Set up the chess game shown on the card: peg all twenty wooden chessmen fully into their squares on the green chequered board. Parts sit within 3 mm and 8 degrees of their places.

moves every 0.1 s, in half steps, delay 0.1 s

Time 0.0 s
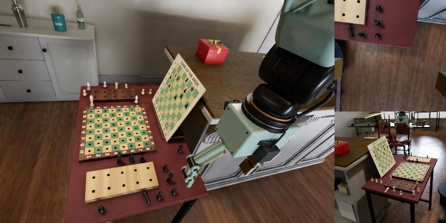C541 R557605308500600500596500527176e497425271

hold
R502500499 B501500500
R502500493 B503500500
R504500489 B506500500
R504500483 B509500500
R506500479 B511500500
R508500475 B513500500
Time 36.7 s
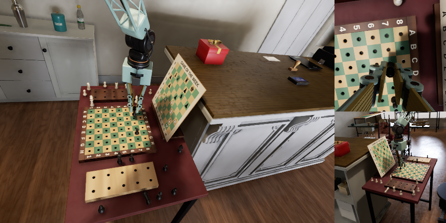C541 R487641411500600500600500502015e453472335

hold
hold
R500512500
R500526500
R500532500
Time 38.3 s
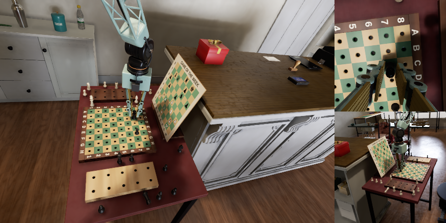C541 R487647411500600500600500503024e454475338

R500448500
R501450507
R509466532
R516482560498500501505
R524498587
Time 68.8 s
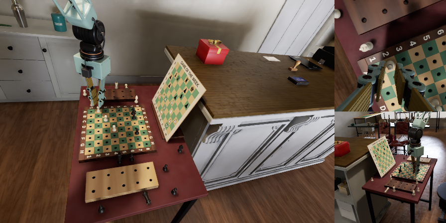C541 R440641416500600500597500476020e426469340

R457472549498500501509
R439496570
R431506579
R426512583
R428518582
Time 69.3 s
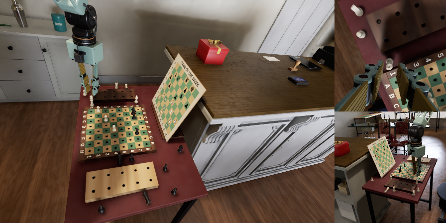C541 R427636431500600499597500476029e418471344

R432530578
R439540570
R456542550
R473534527
R490522513
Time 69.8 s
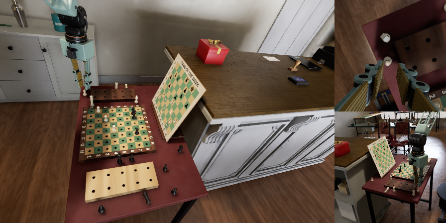C541 R412644448501600498597499476029e409485357

hold
R500500500
R500498500503500500500
R500500500
hold
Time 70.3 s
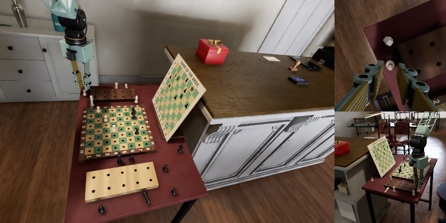C541 R411646449500600500597500476030e408486358

R500504500500500500492
R500518500
R500532500
R500536500
R500528500
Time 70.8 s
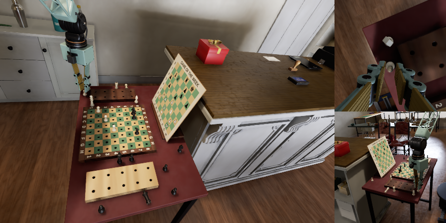C541 R411650449500600500597500476021e408488359

R500518500
hold
hold
R500498500500500500488
hold
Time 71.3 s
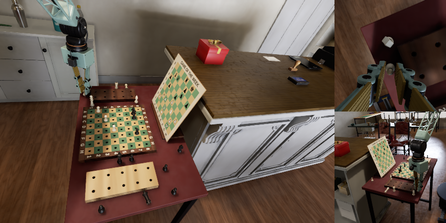C541 R411654449500600500597500476021e408490361

hold
hold
R500496500500500500495
R500478497
R501460492
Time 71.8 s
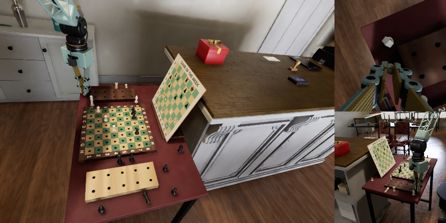C541 R411652449500600500597500476011e408489360

R503454463500500500504
R506462430
R511476402
R517490392
R524500389
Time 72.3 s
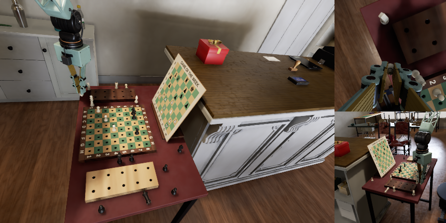C541 R413644433500600502597500476011e409477350

R530500389
R536500391
R542502394
R549500396
R554500400
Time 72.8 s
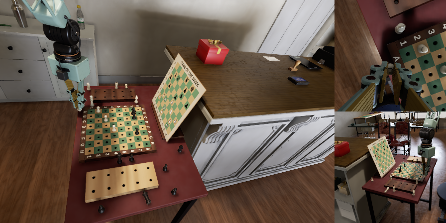C541 R423644402500600502597501476011e416462334

R561500405
R566502408
R573502410
R577500414
R579500420
